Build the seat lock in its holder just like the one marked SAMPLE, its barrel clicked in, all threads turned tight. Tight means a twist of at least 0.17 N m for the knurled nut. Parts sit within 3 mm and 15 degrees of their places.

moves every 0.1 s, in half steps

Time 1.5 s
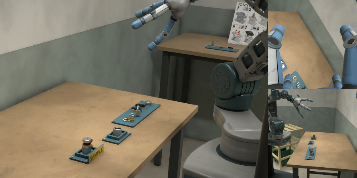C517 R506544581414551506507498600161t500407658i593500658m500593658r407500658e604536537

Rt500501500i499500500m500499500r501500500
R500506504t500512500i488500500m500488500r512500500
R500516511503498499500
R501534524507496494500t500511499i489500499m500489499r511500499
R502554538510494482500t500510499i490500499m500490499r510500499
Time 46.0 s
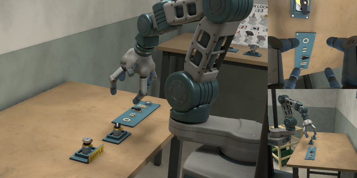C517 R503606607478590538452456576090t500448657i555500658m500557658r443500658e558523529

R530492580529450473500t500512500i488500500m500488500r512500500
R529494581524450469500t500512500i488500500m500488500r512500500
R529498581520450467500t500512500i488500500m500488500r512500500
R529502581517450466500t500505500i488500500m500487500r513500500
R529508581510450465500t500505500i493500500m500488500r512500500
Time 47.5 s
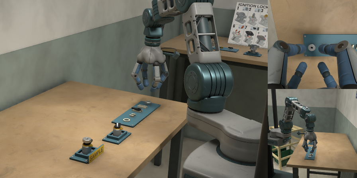C517 R522620659500600500406500465047t500467657i533500658m500533657r467500658e547527597

R501512503500500500500
hold
hold
hold
R500522500t500501501i497500500m500498500r503500500
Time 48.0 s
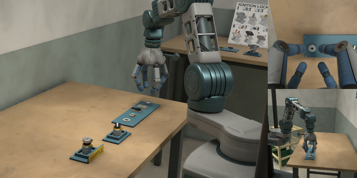C517 R522621659500600500406500465047t500467657i533500658m500533657r467500658e547528598

R499546502t500504501i495500500m500495500r506500500
R499558502i495500500
R500554500t500503500i499500500m500498500r501500500
R501540498t500503499i496500499m500496499r504500499
R500526500i499500500m500499500r501500500
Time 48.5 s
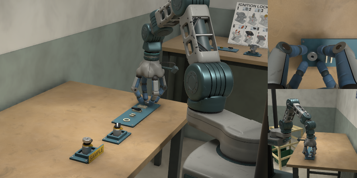C517 R522634660500600500406500465038t500471658i528500657m500528657r473500658e545531602

Rt500503499i496500499m500497499r504500499
Rr503500499
R500500500t500501500i500500501m500500501r499500500
Ri501500501m500501501
hold
Rt500504500i495500500m500495500r504500500
Ri494500500
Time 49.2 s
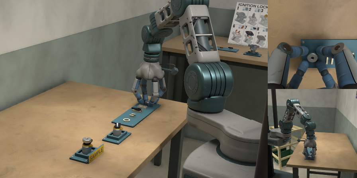C517 R522635660500600500406500465031t500475657i525500658m500525658r475500657e545531603

Rt500504500m500494499
Rt500504500i494500500m500495500r504500500
Rt500504500i494500499m500495500r504500500
Rt500504500i494500499m500496500r504500500
Rt500501499i496500498m500497499r503500499
Rt500505497i490500495m500491495r509500495
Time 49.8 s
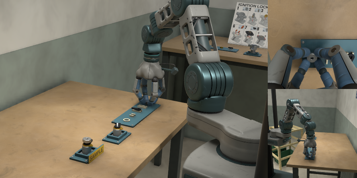C517 R522634660500600500406500465022t500480658i519500658m500520658r479500658e545531603

Rt500510495i483500491m500484491r516500492
Rt500511495i481500490m500482491r518500491
Rm500483491
hold
R501494498
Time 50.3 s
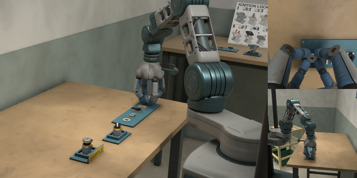C517 R522634660500600500406500465019t500481656i518500657m500518657r480500657e545531603

R501486498
R498472495500490500500
R494460484500474500500
R488456467500458500500
R481458447500446500500
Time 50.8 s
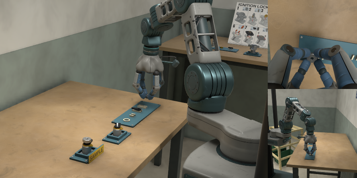C517 R520626655500600501416500446019t500481656i518500657m500518657r480500657e546528598

R477464432498442499500
R473470424498442499500
R470476420500442500500
R469480418500444500500
R470484416498444499500e503486441
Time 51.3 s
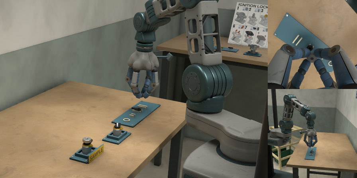C517 R513620637499600501450500414019t500481656i518500657m500518657r480500657e549522582

R470488416498446499500
R470490416498446499500
R471492414498446499500
R471494414500446500500
R470496416500446500500
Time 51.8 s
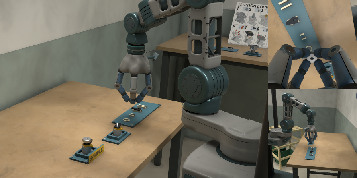C517 R505617612500600501502501400019t500481656i518500657m500518657r480500657e551519568

R470496416498446499500
R470498416498446499500
R470502416498444499500
R470506416500444500500
R473508424499446502500
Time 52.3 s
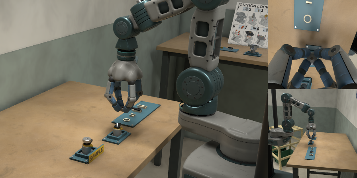C517 R498617593500600500545500411019t500481656i518500657m500518657r480500657e553519561

R477512432497450501500
R482514449498460499500
R489516469500476500500
R495512485500490500500
hold
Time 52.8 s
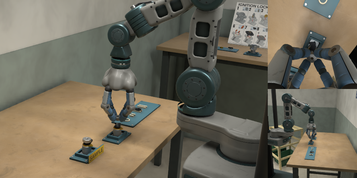C517 R494621581500600500570500429019t500481656i518500657m500518657r480500657e552519559

hold
hold
hold
R499502502
R500508500
R500510500
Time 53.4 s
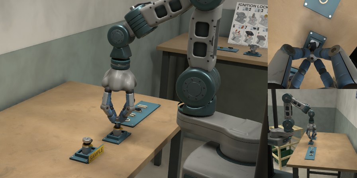C517 R494622581500600500570500428019t500481656i518500657m500518657r480500657e551519559

R502510501
R500512500
R500512500
R500512500
R500498500
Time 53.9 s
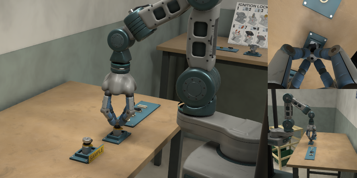C517 R494625581500600500570500428019t500481656i518500657m500518657r480500657e550519560

hold
hold
hold
hold
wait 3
R497502501
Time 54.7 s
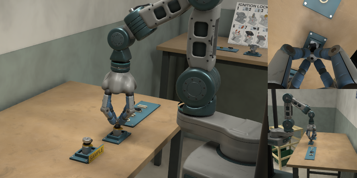C517 R494624581500600500570500428019t500481656i518500657m500518657r480500657e550519560

hold
R498500499
R499500497
R502500496
Ri482499491r517499491
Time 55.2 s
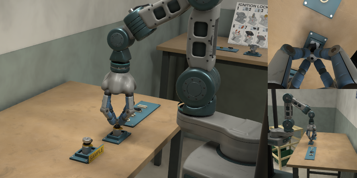C517 R494624581500600500570500428019t500481656i518500657m500518657r480500657e550519560

R503502499
R503502499
hold
R502500501
hold
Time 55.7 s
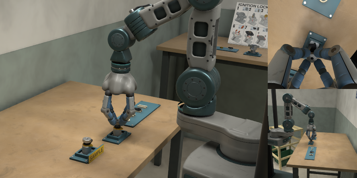C517 R494624581500600500570500428019t500481656i518500657m500518657r480500657e550519560

R501500503
R499500502
R498500504i482499491r517499491
R497502503i482499490r517499491
R497500501
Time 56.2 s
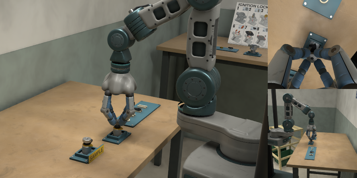C517 R494625581500600500570500428019t500481656i518500657m500518657r480500657e550519560

R498500499
R499500497
R501502498
R501500498
Ri482499491r517499491
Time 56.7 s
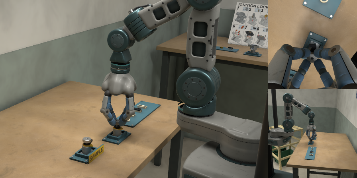C517 R494625581500600500570500428019t500481656i518500657m500518657r480500657e550519560

Ri482499491r517499491
Ri482499491r517499491
Ri482499491r517499491
Ri482499490r517499491
Ri482499490r517499491
R503500499499524502500t500509496i483499491m500485492r516499491
R503500499499570502500i483499491r516499492
R503500499500606500500t500508496i484499492m500486493r515499492
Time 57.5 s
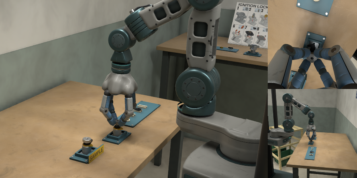C517 R494625581499600500553500415019t500481657i518500657m500518657r480500657e550519559

R501500498498618499500i484499492r515499492
R499500497500620500500i484499492r515499492
R499500497500620500500i485498492r515498492
R498500499501620498500i485498492r515498493
R498500499500620500500i485498492m500487493r515498493
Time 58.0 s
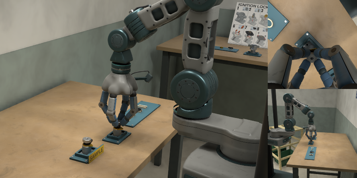C517 R494625581499600500450500413019t500481656i518500657m500518657r480500657e547519553

R498500499500620500500t500508497i485498492r515498493e482500471
R498500499500620500500i485498492r515498493
R497500501500618500500i485498492r515498492
R497500501500618500500i485498492r515498492
R497500501500620500500i485498492r515498492
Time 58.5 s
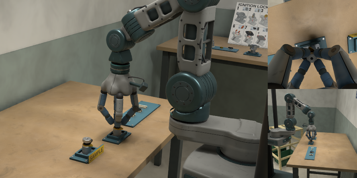C517 R493625581500600501400500491019t500480657i518500657m500518657r480500657e543519547

R497500501500620500500i485498492r514498493
R499500502500620500500i485498492m500487494r514498493
R501498503500620500500i485498492r514498493
R501498503500620500500i485498492r514498493
R501498503502620501500i485498492r514498493
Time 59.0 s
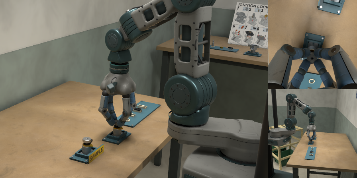C517 R493625581501600500446500584019t500481657i518500657m500519657r480500657e539519543

R501500503502620501500i485498492r514498493
R501500503500620500500i485498492r514498493
R502500501500620500500i485498492r514498493
R502498501502620501500i485498492r514498493
R502498501502620501500i485498492r514498493
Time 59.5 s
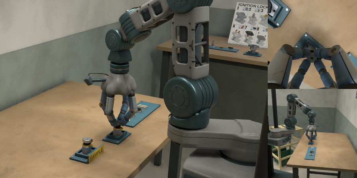C517 R493625582501600500557500582019t500481657i518500657m500519657r480500657e536520540

R502498501500620500500i485498492r514498493
R502498501500620500500t500504498i492499496m500493497r507499497
R503500499500620500500t500501500i500500499m500501500r499500500
R503500497500594500500t500498500i502500500m500502500r498500500
R501498498500548500500t500496500i504500500m500504500r496500500
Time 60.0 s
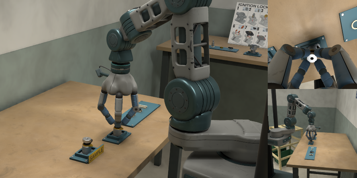C517 R494625581500600499600500501021t500480657i519500657m500520657r479500657e535520538

R500498500500514500500
Rr499500500
Ri503500500m500502500
R500500500500492500500t500499500r499500500
R498500499500450500500
